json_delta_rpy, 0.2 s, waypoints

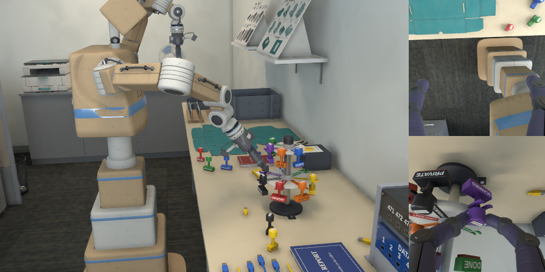R 525 -342 136, 61 -4 -79, 8 100 0, 18, tips 0 -17 146, 0 17 146. L 265 249 412, 0 0 -100, 0 -100 0, 126, tips 0 75 146, 0 -74 147. Base. Camera 218 -1570 635, 8 95 -29, 100 -9 -3

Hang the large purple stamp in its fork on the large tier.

{"right": {"position": {"x": -8.4, "y": -12.1, "z": -0.1}, "rotation": {"roll": 0.0, "pitch": 0.0, "yaw": 9.9}, "grip": 0.03, "thumb": {"thumb_x": 0.0, "thumb_y": 8.1, "thumb_z": -2.9}, "index": {"index_x": 0.0, "index_y": -11.7, "index_z": -4.3}}, "left": {"position": {"x": -0.2, "y": -0.4, "z": 0.2}, "rotation": {"roll": 0.1, "pitch": 0.0, "yaw": 0.0}}, "base": {"forward": 0.1, "left": -0.1, "turn_left": 0.0}}
